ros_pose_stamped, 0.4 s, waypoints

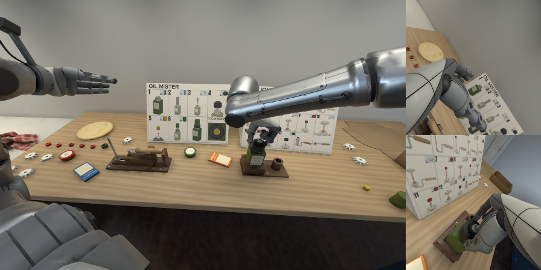R 607 88 138, -1 1 -100, 65 -76 -1, 29, tips 13 18 134, 16 78 135, 7 48 68, -11 46 60. L 377 546 357, 91 -32 -25, -24 -92 32, 104, tips 9 10 133, 25 -112 135, 6 -113 135, -11 -113 131. Base. Camera 128 49 492, 69 42 -59, 52 -86 0
right_pose: {position: {x: 0.6066, y: 0.0883, z: 0.1378}, orientation: {x: -0.939, y: -0.344, z: 0.002, w: 0.006}}
right_gripper: {position: 0.0287}
right_thumb: {thumb_x: 0.0133, thumb_y: 0.0185, thumb_z: 0.1339}
right_index: {index_x: 0.0162, index_y: 0.0785, index_z: 0.1352}
right_middle: {middle_x: 0.0072, middle_y: 0.0483, middle_z: 0.0678}
right_ring: {ring_x: -0.0107, ring_y: 0.0463, ring_z: 0.0600}
left_pose: {position: {x: 0.3771, y: 0.5462, z: 0.3571}, orientation: {x: 0.789, y: -0.002, z: 0.580, w: 0.203}}
left_gripper: {position: 0.1037}
left_thumb: {thumb_x: 0.0088, thumb_y: 0.0099, thumb_z: 0.1331}
left_index: {index_x: 0.0249, index_y: -0.1125, index_z: 0.1348}
left_middle: {middle_x: 0.0065, middle_y: -0.1125, middle_z: 0.1353}
left_ring: {ring_x: -0.0114, ring_y: -0.1133, ring_z: 0.1313}
base: {forward: 0.0000, left: 0.0000, turn_left: 0.000}

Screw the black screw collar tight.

right_pose: {position: {x: 0.6053, y: 0.0868, z: 0.1373}, orientation: {x: -0.998, y: 0.061, z: -0.001, w: -0.001}}
right_gripper: {position: 0.0141}
right_thumb: {thumb_x: 0.0142, thumb_y: 0.0390, thumb_z: 0.1300}
right_index: {index_x: 0.0186, index_y: 0.0577, index_z: 0.1303}
right_middle: {middle_x: 0.0072, middle_y: 0.0480, middle_z: 0.0684}
right_ring: {ring_x: -0.0106, ring_y: 0.0451, ring_z: 0.0610}
left_pose: {position: {x: 0.3772, y: 0.5459, z: 0.3573}, orientation: {x: 0.789, y: -0.003, z: 0.580, w: 0.203}}
base: {forward: -0.0003, left: -0.0005, turn_left: 0.000}
